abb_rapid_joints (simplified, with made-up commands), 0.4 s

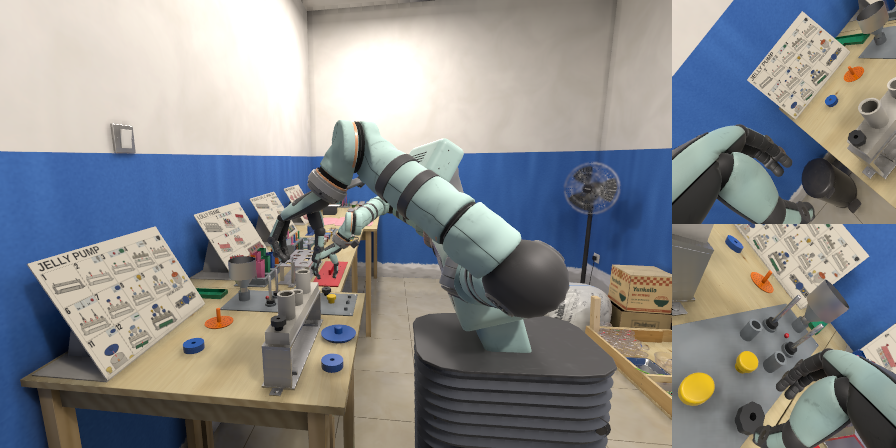R joints 101 87 -79 133 85 -74 90, 505 -200 71, -1 1 -100, 98 18 -1, 40, tips 13 13 105, 17 66 105, 3 66 105. L joints 124 116 -66 113 140 -106 58, 437 389 308, 0 1 -100, -100 9 0, 40, tips 13 -13 104, 18 -65 105, 3 -65 105. Torso joints 120. Base. Camera 286 951 467, 15 -97 -18, -99 -15 -2
T_ROB_R: MoveAbsJ [101.3,86.6,-79.0,133.2,85.1,-74.5,90.4], v10, fine, tool0;
T_ROB_R: g_MoveTo 40.4;
T_ROB_R: Set_thumb [13.0,13.1,104.6];
T_ROB_R: Set_index [17.5,65.7,105.4];
T_ROB_R: Set_middle [3.4,66.5,104.9];
T_ROB_L: MoveAbsJ [124.0,116.3,-65.7,112.6,139.5,-105.9,57.6], v10, fine, tool0;
T_ROB_L: g_MoveTo 39.6;
T_ROB_L: Set_thumb [12.9,-13.0,104.4];
T_ROB_L: Set_index [17.7,-65.4,105.3];
T_ROB_L: Set_middle [3.3,-65.2,105.0];
Set_torso [119.6];
Set_base [0.0,0.0,0.0];

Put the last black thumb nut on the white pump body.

T_ROB_R: MoveAbsJ [97.6,85.1,-80.0,133.5,78.7,-73.0,92.8], v80, fine, tool0;
T_ROB_R: Set_thumb [13.2,12.9,104.6];
T_ROB_R: Set_index [17.4,66.4,105.5];
T_ROB_R: Set_middle [3.3,66.5,104.6];
T_ROB_L: MoveAbsJ [124.0,116.3,-65.7,112.5,139.6,-105.9,57.5], v10, fine, tool0;
T_ROB_L: g_MoveTo 39.5;
T_ROB_L: Set_thumb [13.6,-13.6,103.9];
T_ROB_L: Set_index [17.2,-66.0,105.0];
T_ROB_L: Set_middle [3.8,-65.4,105.8];
Set_base [-0.1,-0.1,0.0];
